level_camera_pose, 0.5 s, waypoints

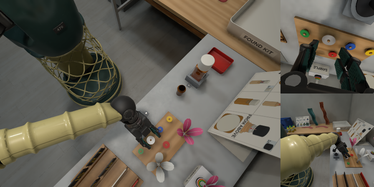R 7 708 49, 39 85 -36, 69 -1 73, 52. Camera 784, -5 94 34, 100 5 0
R502677262539585464569499573052

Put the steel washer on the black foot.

R504684259539585464569499573052
